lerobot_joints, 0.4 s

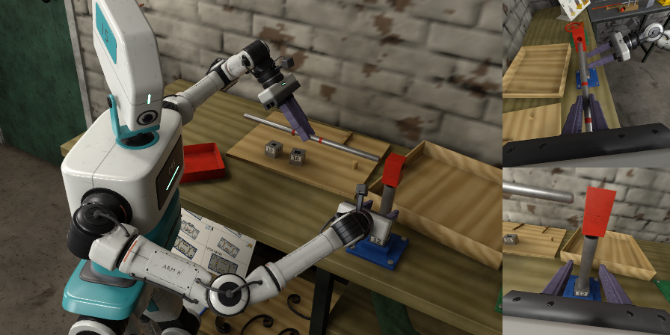R joints 69 8 -54 60 -92 45 -36, 675 127 157, 38 84 -38, 91 -41 0, 61. L joints 97 71 -55 124 -87 87 32, 457 253 289, 62 -25 -75, -39 -92 -1, 16. Torso joints 366. Base. Camera 503 -999 1025, -13 82 -56, 99 17 2
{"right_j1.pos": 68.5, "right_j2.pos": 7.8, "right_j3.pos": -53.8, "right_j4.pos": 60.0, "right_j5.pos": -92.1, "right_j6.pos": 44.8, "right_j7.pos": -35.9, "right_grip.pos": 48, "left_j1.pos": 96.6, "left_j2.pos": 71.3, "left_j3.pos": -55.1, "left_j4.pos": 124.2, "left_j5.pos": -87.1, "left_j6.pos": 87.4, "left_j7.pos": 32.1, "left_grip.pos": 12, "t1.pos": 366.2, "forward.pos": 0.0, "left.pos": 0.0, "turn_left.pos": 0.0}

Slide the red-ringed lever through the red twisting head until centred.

{"right_j1.pos": 70.5, "right_j2.pos": 1.5, "right_j3.pos": -53.3, "right_j4.pos": 50.1, "right_j5.pos": -90.5, "right_j6.pos": 43.6, "right_j7.pos": -41.0, "right_grip.pos": 48, "left_j1.pos": 96.7, "left_j2.pos": 71.4, "left_j3.pos": -55.0, "left_j4.pos": 124.3, "left_j5.pos": -87.0, "left_j6.pos": 87.3, "left_j7.pos": 32.1, "left_grip.pos": 0, "t1.pos": 366.3, "forward.pos": 0.0, "left.pos": 0.0, "turn_left.pos": 0.0}
